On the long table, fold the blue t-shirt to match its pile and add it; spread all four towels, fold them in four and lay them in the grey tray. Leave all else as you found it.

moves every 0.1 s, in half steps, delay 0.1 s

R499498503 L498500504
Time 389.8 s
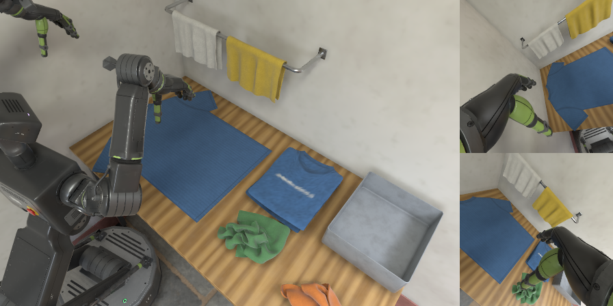C550 R459647420499600500546501589096t515488623i521606624m504606625r487607622l472604602e436654350 L373623465499600500454500411096t515512623i521394624m504394625r487393622l472396602e313633442

B498497498
B491491493
L501498497 B482482486
B473472479
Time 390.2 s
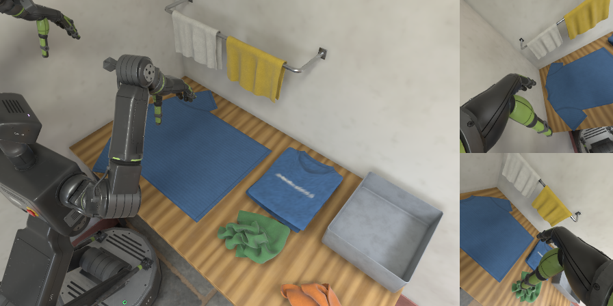C550 R461647412500600499549501587096t515488623i521606624m504606625r487607622l472604602e436654343 L377624459499600500451499413096t515512623i521394624m504394625r487393622l472396602e316633437

R501498483 B466465473
B461460469
B457456466
B456456465
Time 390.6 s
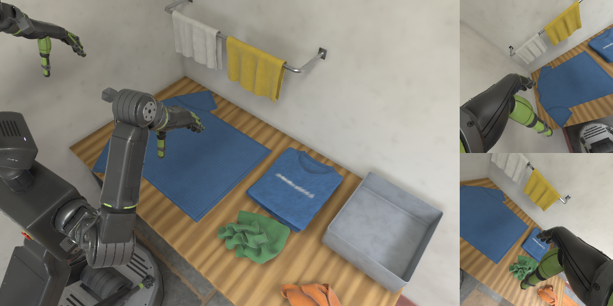C550 R470647373499600500557500582096t515488623i521606624m504606625r487607622l472604602e438654311 L391623428499600501443500418096t515512623i521394624m504394625r487393622l472396602e326633416

B456457465
B459459467
B465464472
B471470477
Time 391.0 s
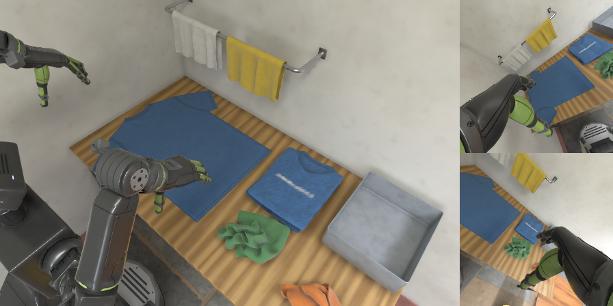C550 R473647337499600500564500577096t515488623i521606624m504606625r487607622l472604602e435654278 L399623399499600501436500423096t515512623i521394624m504394625r487393622l472396602e335633394

B478477482
B487486489
hold
hold
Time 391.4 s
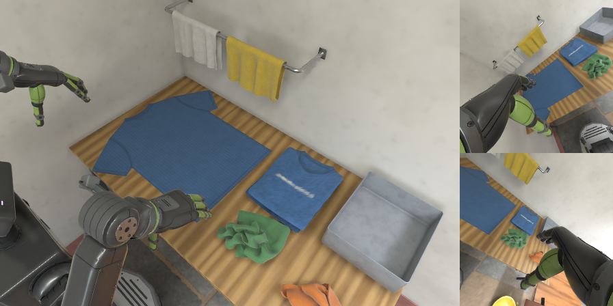C550 R473647328499600500566500575096t515488623i521606624m504606625r487607622l472604602e434653266 L402623392499600501434500425096t515512623i521394624m504394625r487393622l472396602e337633385

hold
hold
hold
hold
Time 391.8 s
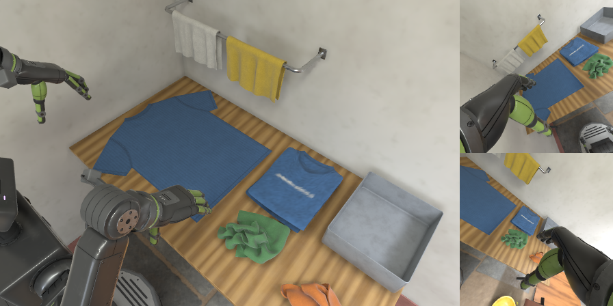C550 R474647328499600500566501575096t515488623i521606624m504606625r487607622l472604602e434654266 L402623392499600501434500425096t515512623i521394624m504394625r487393622l472396602e338633385

hold
hold
hold
hold
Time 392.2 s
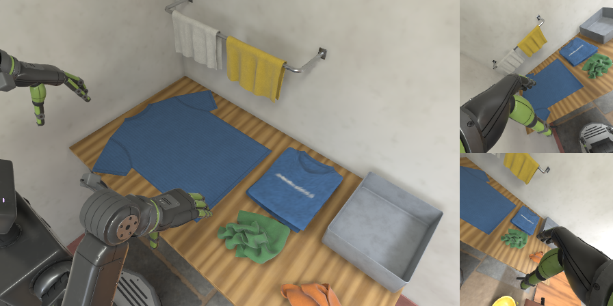C550 R473647328499600500566500575096t515488623i521606624m504606625r487607622l472604602e434654266 L401623392499600501434500425096t515512623i521394624m504394625r487393622l472396602e338633385

R501498502 L499498503
R500488500e502492499 L500490500e503490498
R498474501e502478499 L501476502e502476499
R498460504e500462500 L499462503e503464498
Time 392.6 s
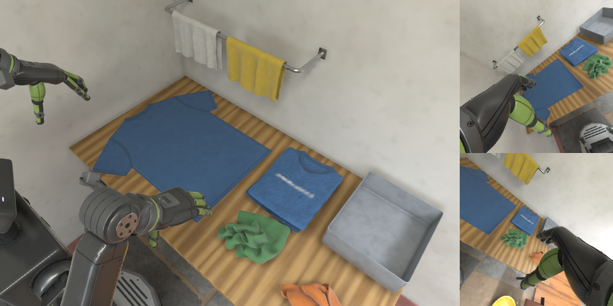C550 R473644328499600500566500575096t515488623i521606624m504606625r487607622l472604602e434651266 L402621392499600501434500425096t515512623i521394624m504394625r487393622l472396602e338631385

R499450506e498454504 L499450506e516464485
R501448504e499452506 L498448504e517462479
R499452503e499456503 L498452501e511462483
R498456501e502460499 L499456503e502460496
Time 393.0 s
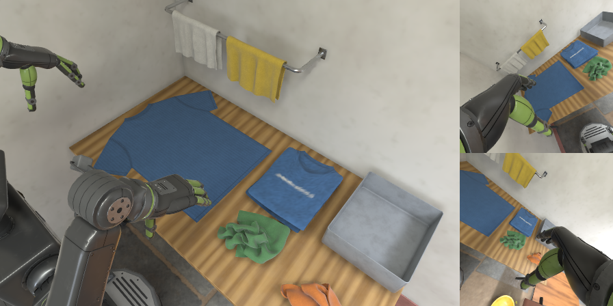C550 R474632328499600500566501575096t515488623i521606624m504606625r487607622l472604602e434641267 L402609392499600501434500425096t515512623i521394624m504394625r487393622l472396602e341622381

R498456501e502460499 L499458503e502458499
R498456504e500458500 L498456504e502458499
R498456504e502458499 L498458504e499456503
R499456503e502458499 L498456504e500458500
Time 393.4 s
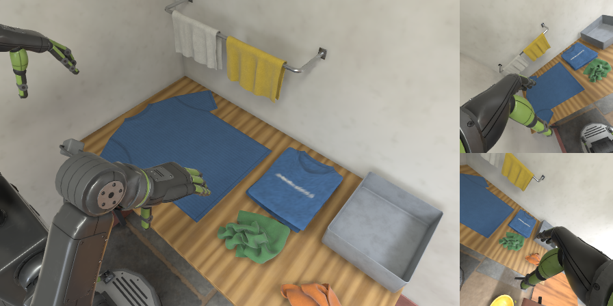C550 R473623328499600500566501575096t515488623i521606624m504606625r487607622l472604602e434632267 L402600392499600501434500425096t515512623i521394624m504394625r487393622l472396602e340612382

R499458503e501460497 L498460504e499458503
R499466503e503466493 L498468501e488454518
R497480502e505480492 L498482501e483466521
hold
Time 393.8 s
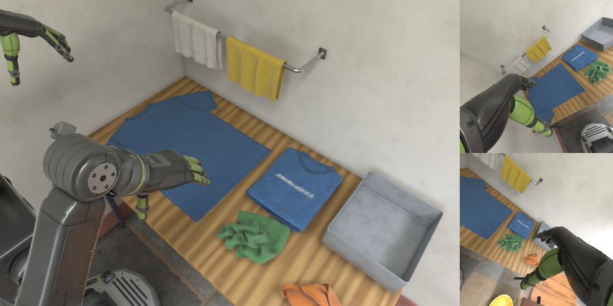C550 R474617328499600500566501575096t515488623i521606624m504606625r487607622l472604602e434624266 L402594392499600501434500425096t515512623i521394624m504394625r487393622l472396602e338603385

R498498501
hold
hold
hold
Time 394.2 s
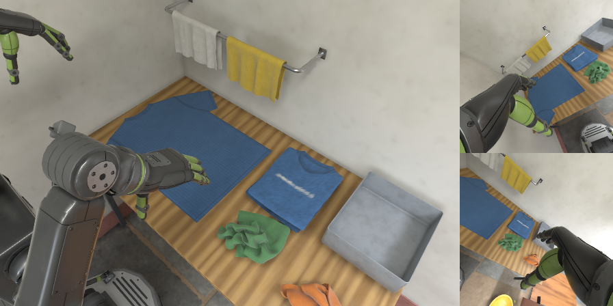C550 R474617328499600500566501575096t515488623i521606624m504606625r487607622l472604602e434624266 L402594392499600501434500425096t515512623i521394624m504394625r487393622l472396602e338603385

hold
R497498507503500501500
R499500513509502503500
R501502516514502507500
R503504522521502510500
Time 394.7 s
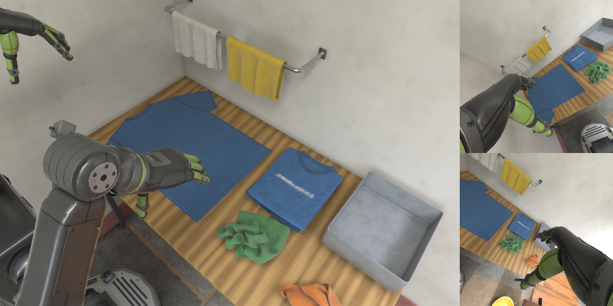C550 R474618330497600506567498574096t515488623i521606624m504606625r487607622l472604602e435626265 L402594392499600501434500425096t515512623i521394624m504394625r487393622l472396602e338603385

R503504529528504513500
R501502535534506519500e513526484
R497500540540506524500e516530480
R495496544546506530500e520538480
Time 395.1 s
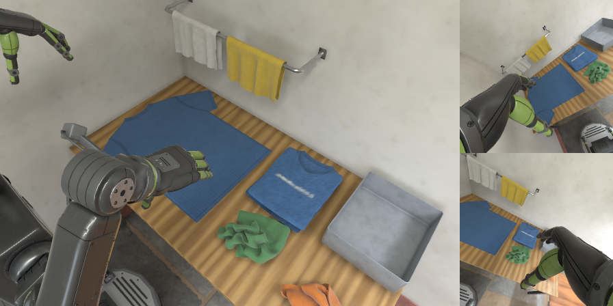C550 R474619338484594530571489570096t515488623i521606624m504606625r487607622l472604602e439631262 L402594392499600501434500425096t515512623i521394624m504394625r487393622l472396602e338603385

R492490546548504538500e526544481
R491484544553504544500e528550481
R489476545557504554500e531556482
R486470540559502562500e532564484
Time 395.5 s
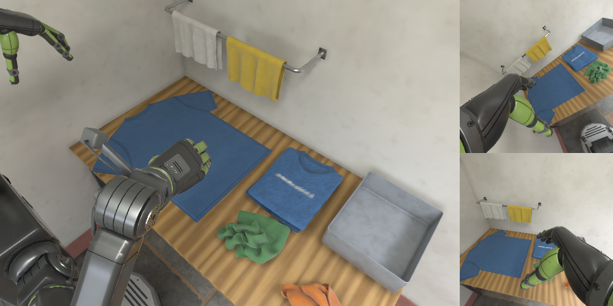C550 R472615349459565564577488562096t515488623i521606624m504606625r487607622l472604602e445641258 L402594392499600501434500425096t515512623i521394624m504394625r487393622l472396602e338603385

R486460533560498570500e536568489
R489454524561494579500e535572491
R494448513560490588500
R501446504559484598500
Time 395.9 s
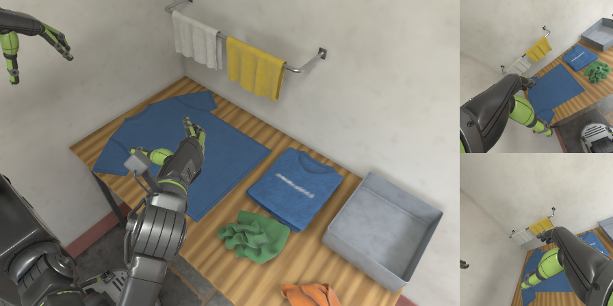C550 R469603355437499578577506563096t515488623i521606624m504606625r487607622l472604602e452656256 L402594392499600501434500425096t515512623i521394624m504394625r487393622l472396602e338603385

R512448492557476606500
R523456485556468611500
R536468479554460615500
R548484478551452617500
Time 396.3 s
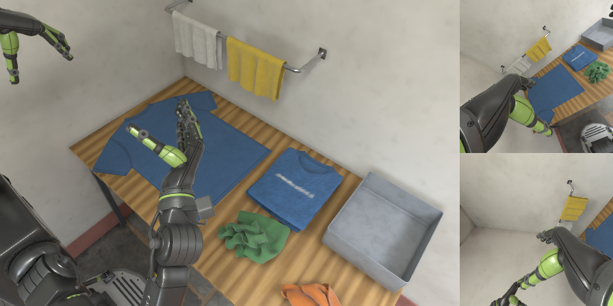C550 R475591351457423548545528585096t515488623i521606624m504606625r487607622l472604602e459674259 L402594392499600501434500425096t515512623i521394624m504394625r487393622l472396602e338603385

R556502483548444621500e530590535
R559524495546438621500
R555542507544432619500
R551562524542430619500
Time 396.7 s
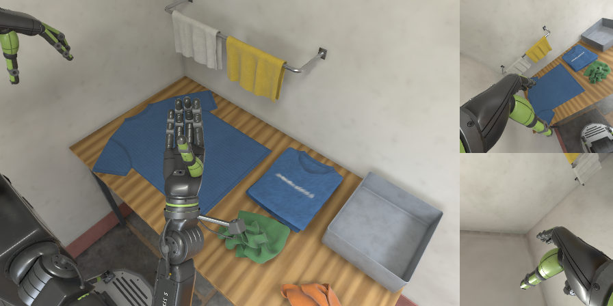C550 R491595347529405511483506598096t515488623i521606624m504606625r487607622l472604602e465692268 L402594392499600501434500425096t515512623i521394624m504394625r487393622l472396602e338604385

R540578539538428616500e515576559
R524592556537426615500e509568558
R507602569533430612500e507564565
R493610581529434610500e504562572
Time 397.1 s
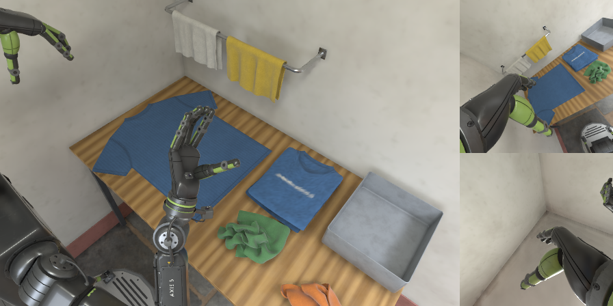C550 R499614357583447519454456577096t515488623i521606624m504606625r487607622l472604602e467707282 L402594393499600501434500425096t515512623i521394624m504394625r487393622l472396602e337603385

R485618591522440607500e501554571
R481630599514448606500e496550570
R481642603504460605500e493546569
R482660607493470603500e487542568
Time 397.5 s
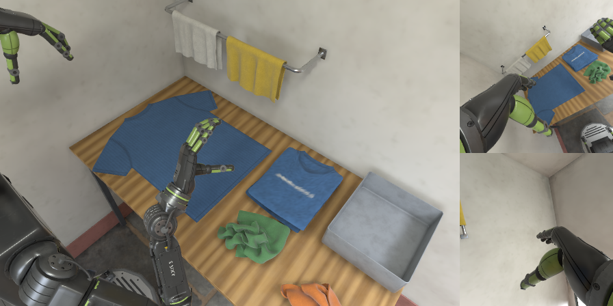C550 R496645379584515552482417552096t515488623i521606624m504606625r487607622l472604602e467718298 L402594393499600501434500425096t515512623i521394624m504394625r487393622l472396602e338603385

R482678607483482597500e484540563
R477692601471492591500e481536558
R473694587463500579500e480530554
R468682569462506566500e477526546 L496498501
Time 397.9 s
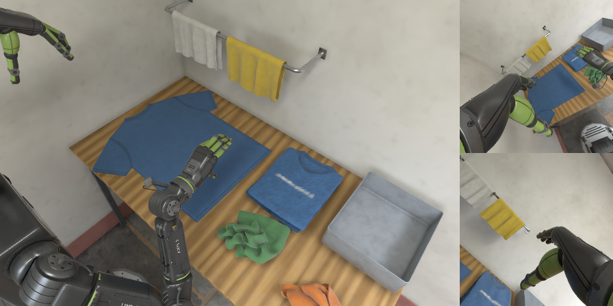C550 R489693403542577549539436567096t515488623i521606624m504606625r487607622l472604602e462727311 L402594393499600501434500425096t515512623i521394624m504394625r487393622l472396602e338604385

R461664550460508552500e479524540
R457646533461508542500e481520534
R455630522464508533500e483518528
R457608514468508528500e483514525
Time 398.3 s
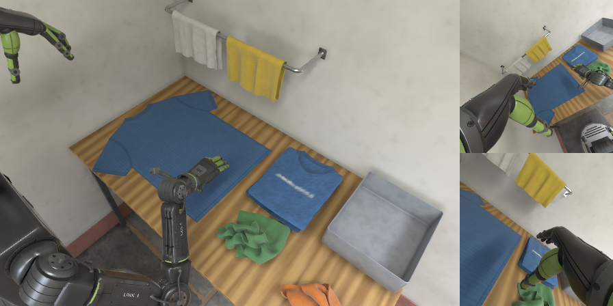C550 R479728409514597522559474576096t515488623i521606624m504606625r487607622l472604602e458731319 L402594393499600501434500425096t515512623i521394624m504394625r487393622l472396602e338604385

R459588507471508521500e485512522
R464572504477506515500e488510518
R471552500483504511500e490508514
R479536497487504509500e492506510
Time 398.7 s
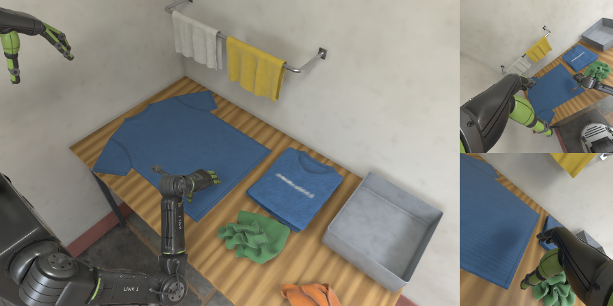C550 R472744410502600504565496576096t515488623i521606624m504606625r487607622l472604602e455734323 L402594393499600501434500425096t515512623i521394624m504394625r487393622l472396602e338604385

R486520500e495502508
R493506500
R497498499497500499500
hold
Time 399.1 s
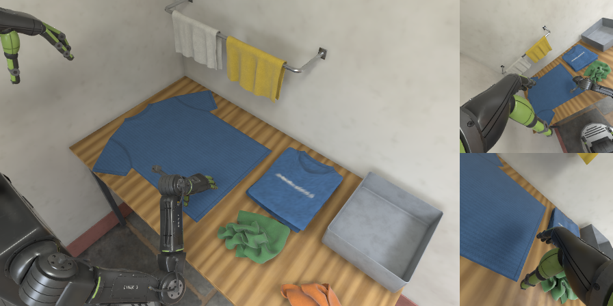C550 R470747409500600500566500575096t515488623i521606624m504606625r487607622l472604602e454734324 L402594393499600501434500425096t515512623i521394624m504394625r487393622l472396602e338604385

R497496499500500500500
R497498499
L496500501
L499502503
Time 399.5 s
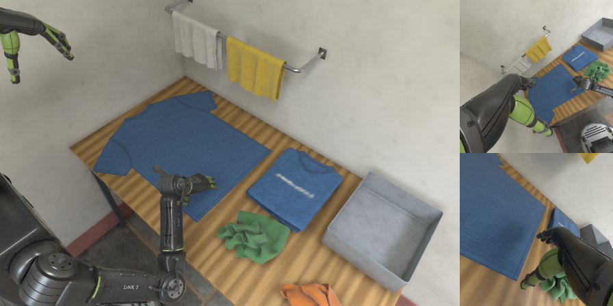C550 R470747409500600500566500575096t515488623i521606624m504606625r487607622l472604602e454734324 L402594393499600501434500425096t515512623i521394624m504394625r487393622l472396602e338603385

L503506508499502503500
L507514514497504507500
L511520521495506508500
L515526526497506509500
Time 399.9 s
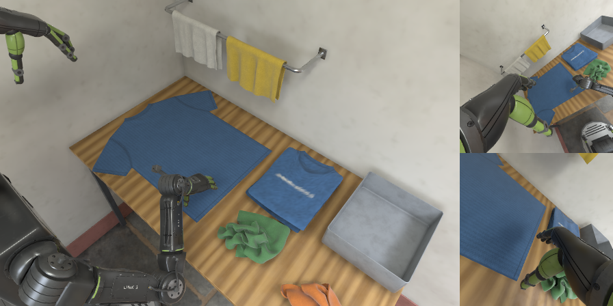C550 R470747409500600500566500575096t515488623i521606624m504606625r487607622l472604602e454734324 L404597396495600499432496427096t515512623i521394624m504394625r487393622l472396602e340604388

L516532528498506511500
L518538531496508512500e518512543
L521544536494512513500
L524550540493512514500
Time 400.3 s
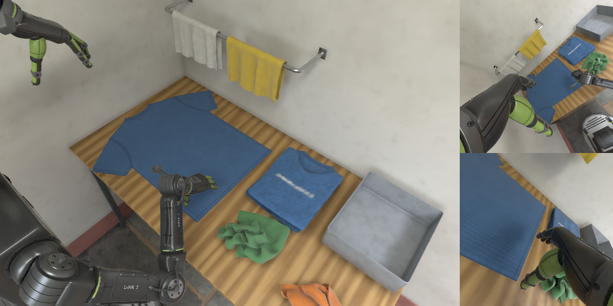C550 R470747409500600500566500575096t515488623i521606624m504606625r487607622l472604602e454734324 L409606402486599496428487432096t515512623i521394624m504394625r487393622l472396602e343606396

L526556540493514514500e525522553
L526562540493516514500e527528559
L527568542493518514500e527532563
L526574543491518515500e527538566
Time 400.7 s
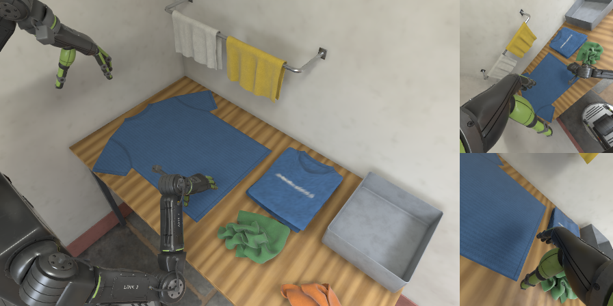C550 R470747409500600500566500575096t515488623i521606624m504606625r487607622l472604602e454734324 L415620411473596493423475442096t515512623i521394624m504394625r487393622l472396602e348612409

L525578541490520514500e527544566
L524584540490522511500e525552567
L520588537490522511500e523560568
L517590537489524509500e523566568
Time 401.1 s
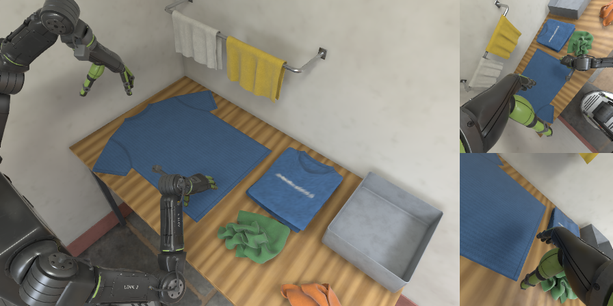C550 R470747409500600500566500575096t515488623i521606624m504606625r487607622l472604602e454734324 L420638420463592491418463457096t515512623i521394624m504394625r487393622l472396602e354623423

L516592535489524505500e522572570
L515594533488522503500e517582566
L511594531487522502500e514588562
L507594529486520497500e509594558
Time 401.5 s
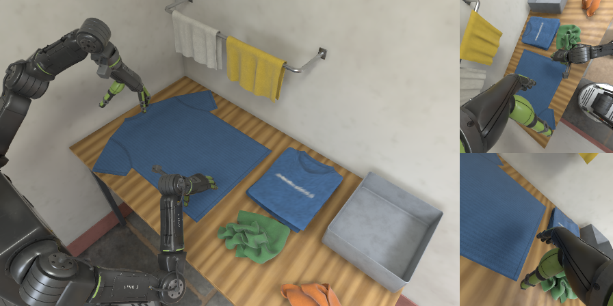C550 R470747409500600500566500575096t515488623i521606624m504606625r487607622l472604602e454734323 L424659427458590490413457476096t515512623i521394624m504394625r487393622l472396602e357640438

L505594526487516494500e502600554
L501592523487514492500e498604549
L497590521486510490500e492608543
L494586523485506488500e487610535
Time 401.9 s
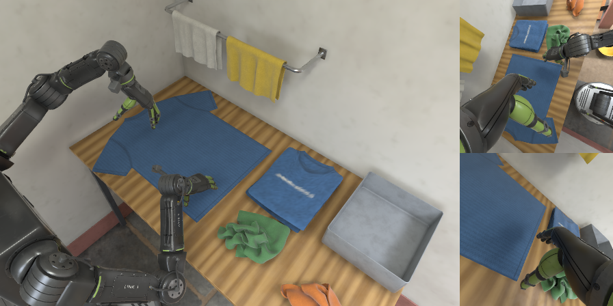C550 R470747409500600500566500575096t515488623i521606624m504606625r487607622l472604602e454734323 L425680432462591485409460490096t515512623i521394624m504394625r487393622l472396602e356663449

L491584523486502485500e480614528
Re501500504 L486580523486496483500e473612520
L481578526487492484500e468610514
L476576530489490483500e461608506
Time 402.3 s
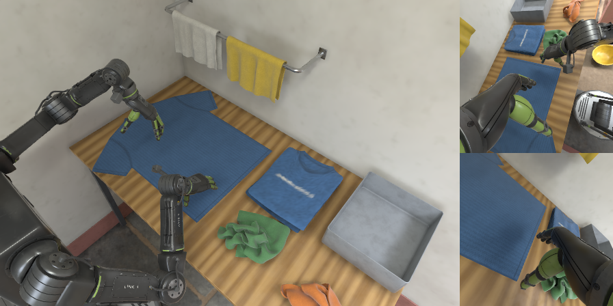C550 R470747409500600500566500575096t515488623i521606624m504606625r487607622l472604602e454734323 L424696437472593476405469492096t515512623i521394624m504394625r487393622l472396602e350687454

L472574530492486484500e455602501
L464574533493482486500e450602492
L461570535494482487500e446594487
L455568537497480488500e443586482
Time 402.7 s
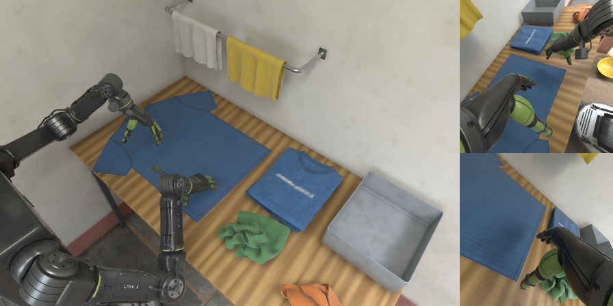C550 R470747409500600500566500575096t515488623i521606624m504606625r487607622l472604602e454734323 L418712444486594468404480483096t515512623i521394624m504394625r487393622l472396602e339709452

L449564536501478490500e440578477
L443562537503476493500e438572474
L439560538504476495500e435564471
L436554534507476496500e434556469
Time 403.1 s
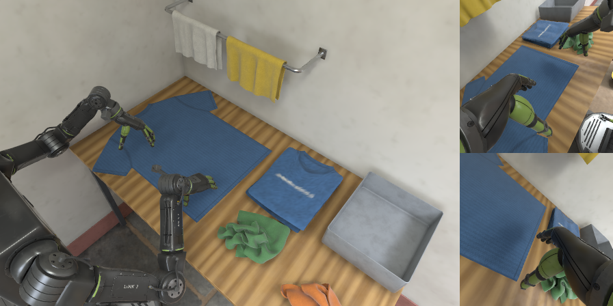C550 R470747409500600500566500575096t515488623i521606624m504606625r487607622l472604602e454734323 L406728453500594467408487464096t515512623i521394624m504394625r487393622l472396602e325725447

L433550532508476497500e435548466
L429546530510476501500e437544465
L428540528511478502500e438536467
L430534524511480502500e440528467
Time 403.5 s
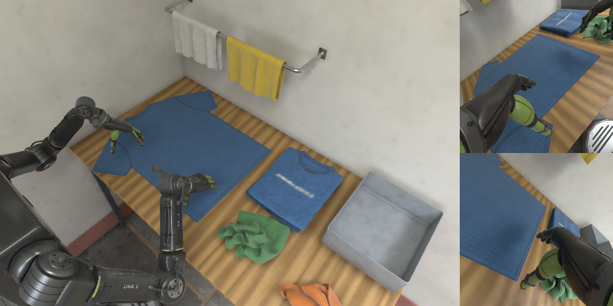C550 R470747409500600500566500575096t515488623i521606624m504606625r487607622l472604602e454734324 L393737460506596474415491449096t515512623i521394624m504394625r487393622l472396602e310735439

L430530522512480504500e443522468
L434526519513480506500e446516468
L437520517513484506500e450512471
L439514513513486506500e454508473
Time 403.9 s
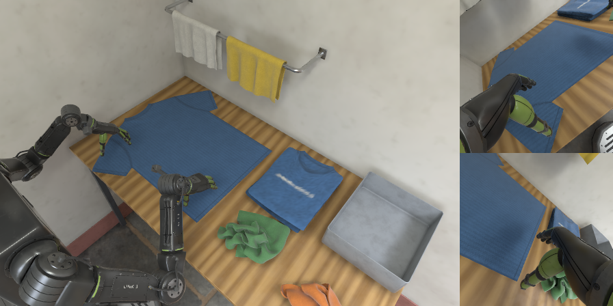C550 R470747409500600500566500575096t515488623i521606624m504606625r487607622l472604602e454734324 L378744465507598483423495436096t515512623i521394624m504394625r487393622l472396602e298739432

L444510510512488507500e459506477
L451508508512488507500e462502479
L455506508510490505500e466500481
L460502505508492505500e473500484
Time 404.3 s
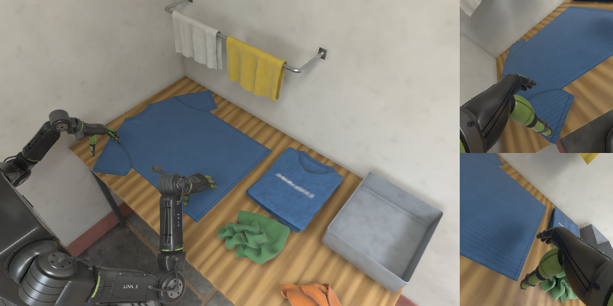C550 R470747409500600500566500575096t515488623i521606624m504606625r487607622l472604602e454734324 L366747468504600493430498429096t515512623i521394624m504394625r487393622l472396602e289740427

L466500503508494505500
L473500503508494505500
L481500500505496504500
L486498500504498502500
